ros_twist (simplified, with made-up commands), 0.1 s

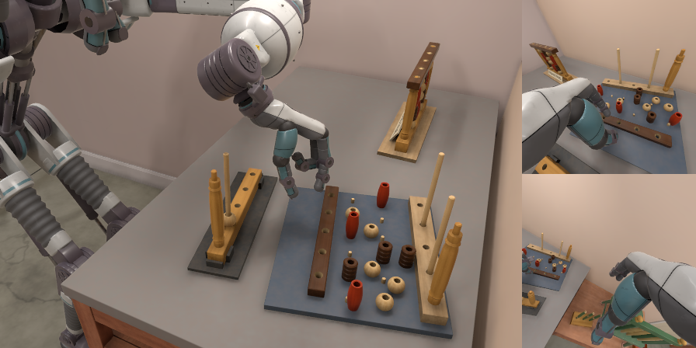R 644 -391 512, 0 0 -100, 100 0 0, 119, tips 21 -14 152, 30 130 154, 6 130 155. L 769 -34 130, 25 -26 -93, -58 -81 7, 19, tips 21 -30 153, 23 -86 155, 9 -54 93. Base. Camera 1012 -674 627, -38 73 -57, 89 46 0

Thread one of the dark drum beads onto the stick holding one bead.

right_twist: {linear: {x: 0.000, y: 0.000, z: 0.000}, angular: {x: 0.00, y: 0.00, z: 0.00}}
right_gripper: {position: 0.119}
right_thumb: {thumb_x: 0.000, thumb_y: 0.000, thumb_z: 0.000}
right_index: {index_x: 0.000, index_y: 0.000, index_z: 0.000}
right_middle: {middle_x: 0.000, middle_y: 0.000, middle_z: 0.000}
left_twist: {linear: {x: 0.119, y: -0.006, z: -0.003}, angular: {x: 0.05, y: -0.02, z: 0.67}}
left_gripper: {position: 0.019}
left_thumb: {thumb_x: 0.000, thumb_y: 0.000, thumb_z: 0.000}
left_index: {index_x: 0.000, index_y: 0.000, index_z: 0.000}
left_middle: {middle_x: 0.000, middle_y: 0.000, middle_z: 0.000}
cmd_vel: {linear: {x: 0.000, y: 0.000}, angular: {z: 0.00}}
